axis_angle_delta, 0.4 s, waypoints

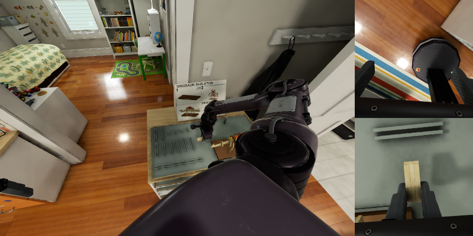R 341 -472 883, 2 -1 -100, 87 -50 3, 18. L 421 275 1220, 0 0 -100, 0 -100 0, 110. Base. Head -40 48. Camera 116 -52 1587, 51 -43 -75, -64 -77 0

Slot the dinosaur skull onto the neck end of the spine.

right position: -4.7 0.6 6.9; rotation: -0.50 -0.87 0.00 9.5; gripper: 0.0
left position: -0.1 0.0 0.0; rotation: -0.32 -0.95 0.02 0.1
base: 0.0 0.0 0.0
head: 0.1 0.0
